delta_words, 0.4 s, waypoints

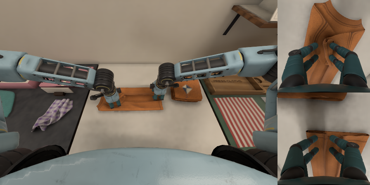R 110 485 304, -1 98 21, 2 21 -98, 28, tips 18 -22 131, 19 22 131, -19 22 131, -19 -22 131. L -139 478 252, -6 99 16, -34 -17 92, 28, tips 19 22 131, 19 -22 131, -19 -22 131, -19 22 131. Base. Head 0 57. Camera 514, 0 84 54, 100 0 0

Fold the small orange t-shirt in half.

R up 18 near 9 tipnear 5 close 1t500499500i500500500m500501500r500500500 L left 1 down 2 away 9 tipnear 5 ccw 1 tipright 2 close 1t500500500i500500500r500500500
